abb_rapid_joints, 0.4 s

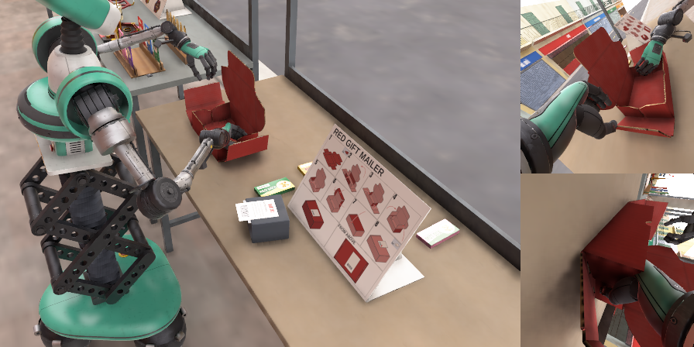R joints 24 45 -42 112 38 -33 -65, 525 -99 28, 82 -4 -57, -1 100 -9, 0, tips 16 40 124, 21 53 125, 3 50 125, -12 47 121, -27 47 108. L joints 31 56 -18 104 99 -60 -41, 515 206 162, 15 -33 -93, -49 80 -36, 33, tips 15 -24 124, 21 -71 125, 4 -73 125, -12 -70 122, -27 -73 109. Torso joints 241. Base. Camera -134 -1527 1111, 36 71 -61, 89 -46 0
T_ROB_R: MoveAbsJ [23.8,44.6,-42.2,112.2,37.5,-33.1,-64.7], vmax, fine, tool0;
T_ROB_R: g_MoveTo 0.0;
T_ROB_R: Set_thumb [15.9,39.8,124.0];
T_ROB_R: Set_index [21.4,53.0,125.5];
T_ROB_R: Set_middle [3.3,49.7,125.1];
T_ROB_R: Set_ring [-12.2,47.1,121.0];
T_ROB_R: Set_little [-26.8,47.5,108.5];
T_ROB_L: MoveAbsJ [31.2,56.0,-18.4,103.8,98.6,-59.6,-41.0], vmax, fine, tool0;
T_ROB_L: g_MoveTo 33.1;
T_ROB_L: Set_thumb [15.0,-23.6,124.0];
T_ROB_L: Set_index [21.1,-70.6,125.3];
T_ROB_L: Set_middle [4.2,-72.8,125.4];
T_ROB_L: Set_ring [-12.3,-70.5,121.8];
T_ROB_L: Set_little [-27.4,-72.8,109.1];
Set_torso [240.8];
Set_base [0.0,0.0,0.0];

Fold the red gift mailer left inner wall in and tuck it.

T_ROB_R: MoveAbsJ [21.6,44.0,-42.1,110.9,34.3,-29.4,-65.2], vmax, fine, tool0;
T_ROB_R: Set_thumb [20.1,73.9,105.7];
T_ROB_R: Set_index [19.2,33.4,116.0];
T_ROB_R: Set_middle [4.6,41.1,120.3];
T_ROB_R: Set_ring [-11.6,43.4,119.4];
T_ROB_R: Set_little [-26.7,47.4,108.4];
T_ROB_L: MoveAbsJ [18.3,44.9,-3.8,85.3,120.8,-65.0,-79.1], vmax, fine, tool0;
T_ROB_L: g_MoveTo 25.7;
T_ROB_L: Set_thumb [15.6,-29.7,123.0];
T_ROB_L: Set_index [21.1,-64.4,124.8];
T_ROB_L: Set_middle [4.2,-68.0,125.0];
T_ROB_L: Set_ring [-12.3,-67.0,121.8];
T_ROB_L: Set_little [-27.5,-68.9,109.1];
Set_base [0.0,-0.1,0.0];
